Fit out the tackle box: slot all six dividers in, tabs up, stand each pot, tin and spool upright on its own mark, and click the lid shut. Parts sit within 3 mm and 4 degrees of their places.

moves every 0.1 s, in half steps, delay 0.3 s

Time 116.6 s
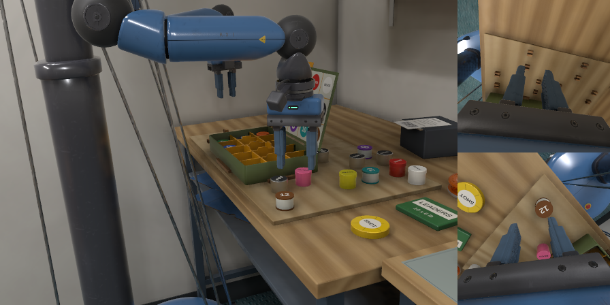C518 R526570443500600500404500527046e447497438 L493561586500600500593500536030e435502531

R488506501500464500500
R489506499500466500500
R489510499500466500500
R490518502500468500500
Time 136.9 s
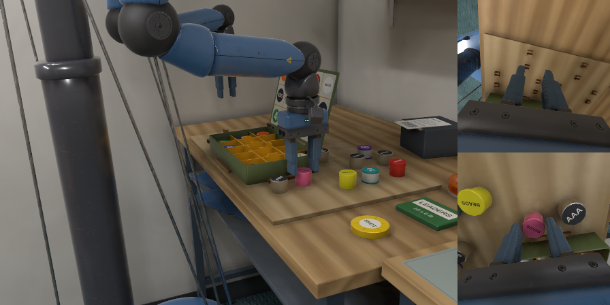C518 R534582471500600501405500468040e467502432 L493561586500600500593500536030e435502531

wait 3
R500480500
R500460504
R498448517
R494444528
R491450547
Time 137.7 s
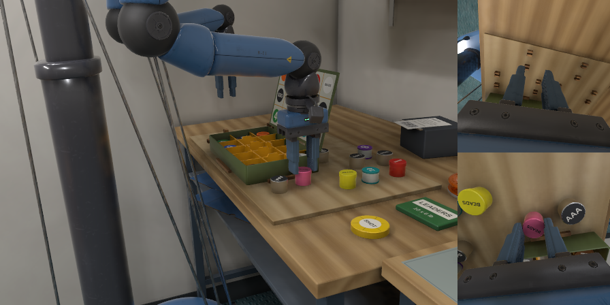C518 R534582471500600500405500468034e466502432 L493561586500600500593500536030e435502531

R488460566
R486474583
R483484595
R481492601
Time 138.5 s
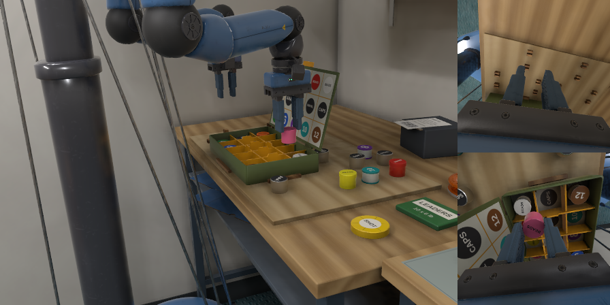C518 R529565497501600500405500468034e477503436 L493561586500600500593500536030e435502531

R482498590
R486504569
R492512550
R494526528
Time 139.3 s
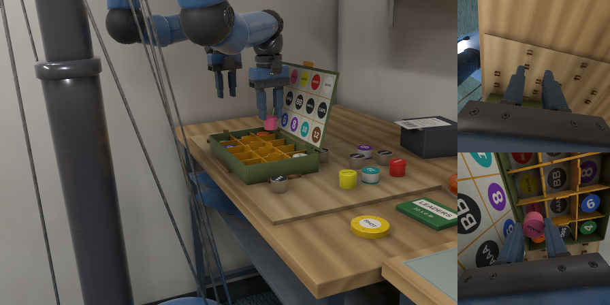C518 R522568531500600500405500468034e489501459 L493561586500600500593500536030e435502531

hold
R500500500
hold
hold
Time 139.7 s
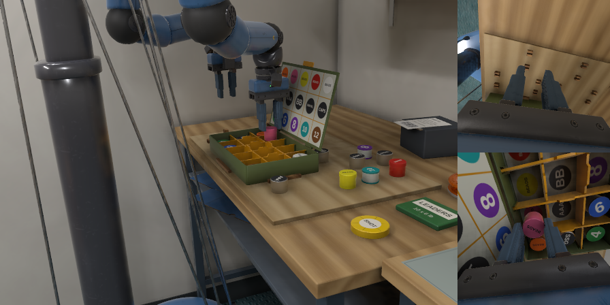C518 R522574532500600500405500468034e489500460 L493561586500600500593500536030e435502531

R501506498
R503512499500498500500
R502514501
R500514500
R498514499
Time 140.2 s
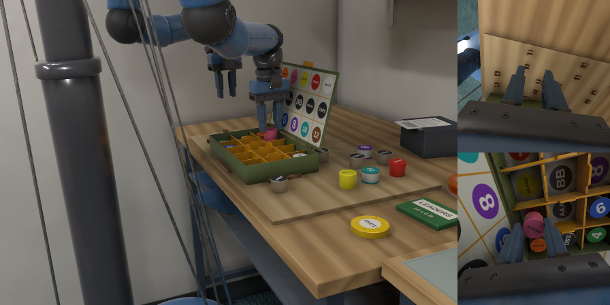C518 R522576532500600500405500468034e489500460 L493561586500600500593500536030e435502531

R500512500500500500509
R500510500
R501508498
R500504500
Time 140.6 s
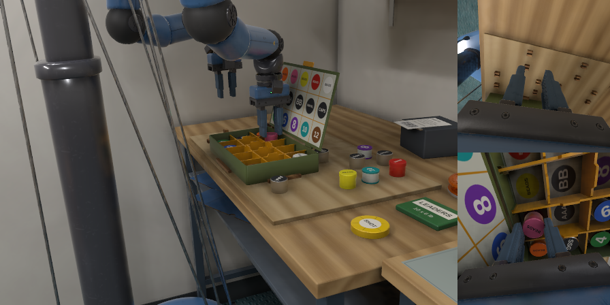C518 R522579532500600500405500467034e490500461 L493561586500600500593500536030e435502531

hold
hold
hold
hold
hold
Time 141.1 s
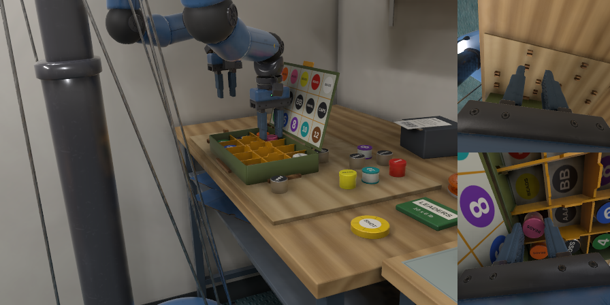C518 R522580532500600500405500467035e490500462 L493561586500600500593500536030e435502531

R500500500500500500510
R500500500500500500503
hold
hold
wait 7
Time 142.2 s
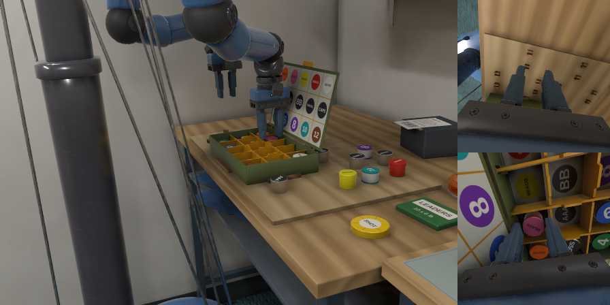C518 R522580532500600500405500467037e490500462 L493561586500600500593500536030e435502531

R500500500500500500492
hold
R500498500
R500484500
R499468497
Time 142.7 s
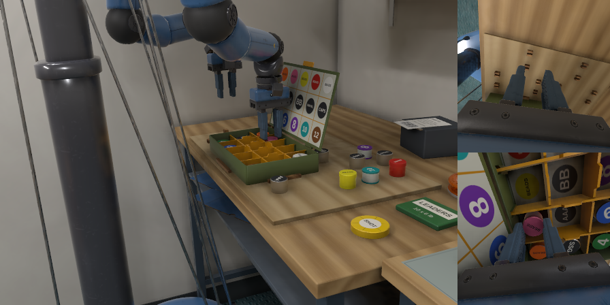C518 R522580532500600500405500467029e490500462 L493561586500600500593500536030e435502531

R499464488
R500470479
R499480459
R498490436
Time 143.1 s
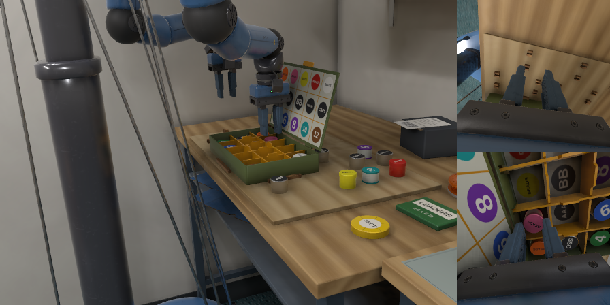C518 R522577532500600500405500467029e490500461 L493561586500600500593500536030e435502531

R495496416
R494500404
R495500398
R497500399500500500517
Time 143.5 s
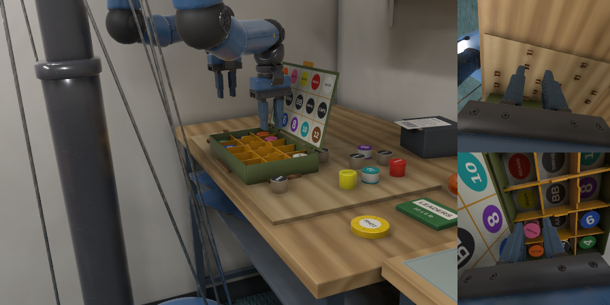C518 R522572523500600500405500467029e486502452 L493561586500600500593500536030e435502531

R496500401
R496502401
R496504401
R496506401
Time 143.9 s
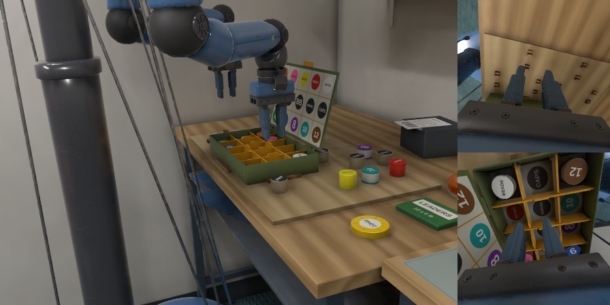C518 R521572501500600501405500467029e477503435 L493561586500600500593500536030e435502531

R497504408
R496504418498502499500
R498512440
R499520459
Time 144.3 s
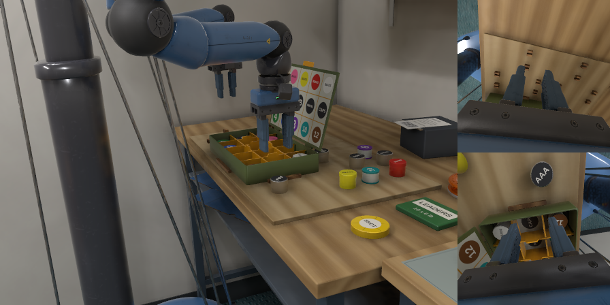C518 R520572479500600501405500468046e463500424 L493561586500600500593500536030e435502531

R501524478
R500526491
R501516498
hold
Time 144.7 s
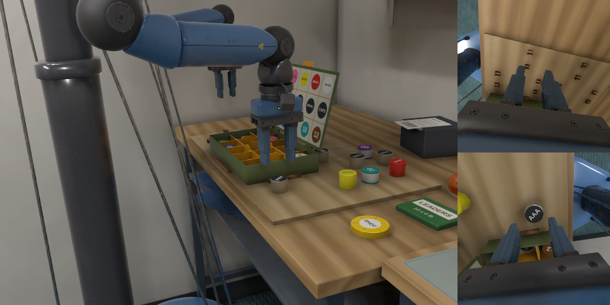C518 R520575465500600500405500468046e454498424 L493561586500600500593500536030e435502531

hold
R500510500
R500520500
R501522498
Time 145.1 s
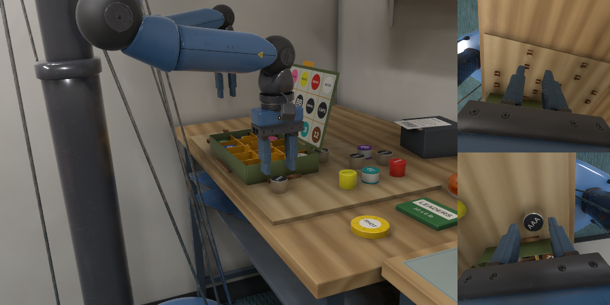C518 R520578464500600500405500468046e454498424 L493561586500600500593500536030e435502531

R503520499
R500512500
hold
hold
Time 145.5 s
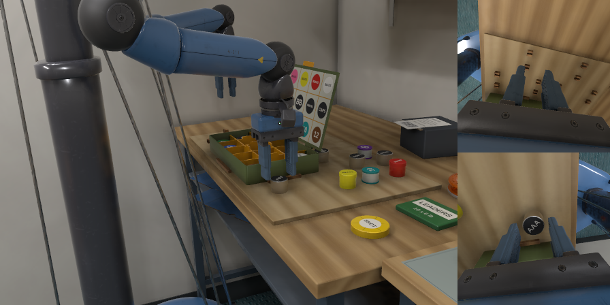C518 R520581464500600500405500468046e454498425 L493561586500600500593500536030e435502531

R500500500500500500460
R500500500500500500460
R500500500500500500460
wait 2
R500500500500500500465
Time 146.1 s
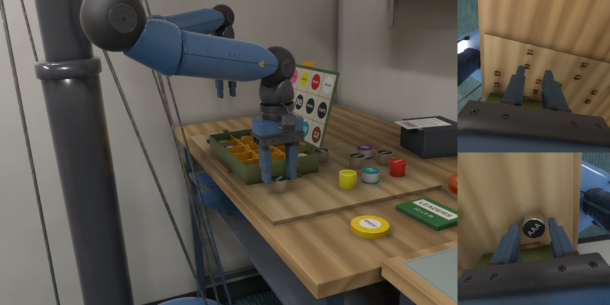C518 R520584463500600500405500468046e455498425 L493561586500600500593500536030e435502531

hold
hold
hold
hold
hold
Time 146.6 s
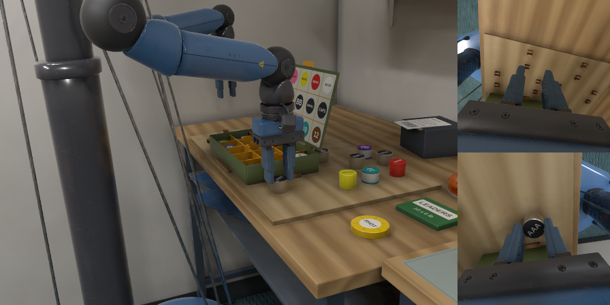C518 R520584463500600500405500468034e455498425 L493561586500600500593500536030e435502531

R500482500
R500462504
R496450516
R493446530
R491448552499500502500
R488456573498498504500
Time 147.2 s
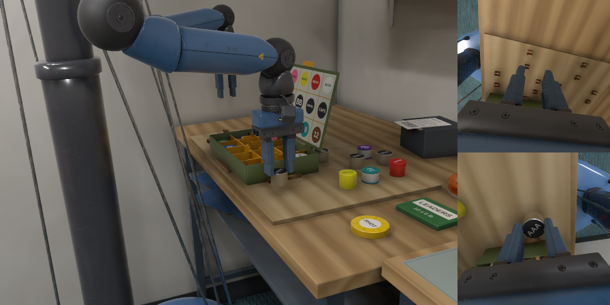C518 R520578464500600500405500468034e454498425 L493561586500600500593500536030e435502531

R485470589500498504500
R483480597500500504500
R482488602500500504500
R481492603500500504500
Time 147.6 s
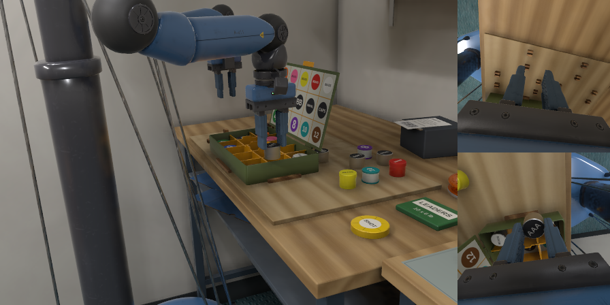C518 R517568477499600499405499468034e460499422 L493561586500600500593500536030e435502531

R481496603500500504500
R481498603500500504500
R482498599500500504500
R483500593500500504500
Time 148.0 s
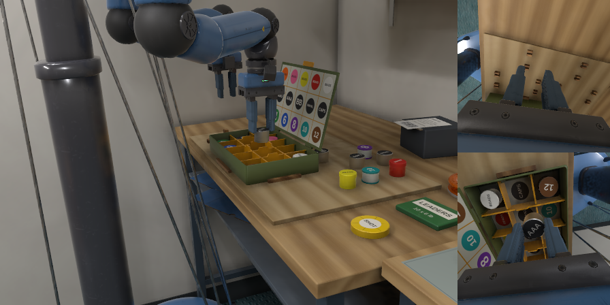C518 R513565499496600498405496468034e474502430 L493561586500600500593500536030e435502531

R487504577
R491510556501500503500
R494522533
R498532517
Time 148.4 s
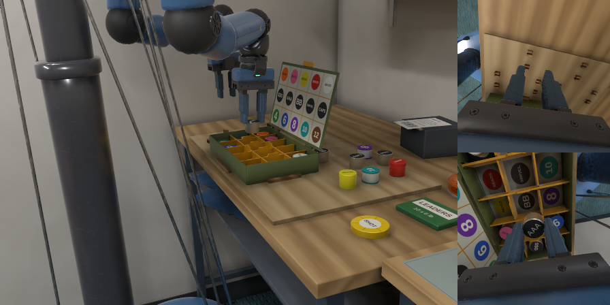C518 R509566520494600497406493468034e483503446 L493561586500600500593500536030e435502531

R499534506
R499530502
R498518499
hold
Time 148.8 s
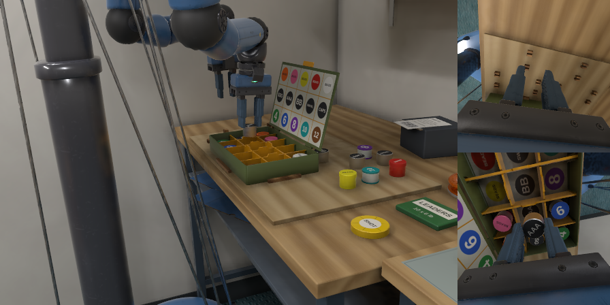C518 R508571527493600497406492468034e485502454 L493561586500600500593500536030e435502531

hold
hold
R501514498
R501526498
R500526500
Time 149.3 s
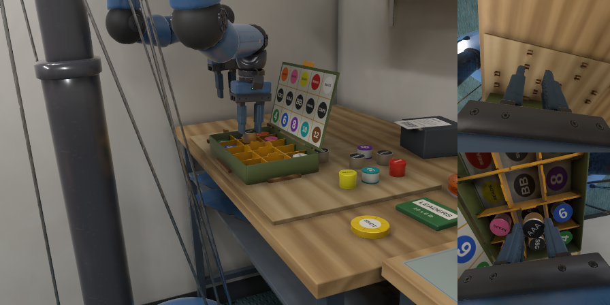C518 R508575527493600497406492468034e485502454 L493561586500600500593500536030e435502531

R500516500
R504508502
R505502503
R504502502502500496500
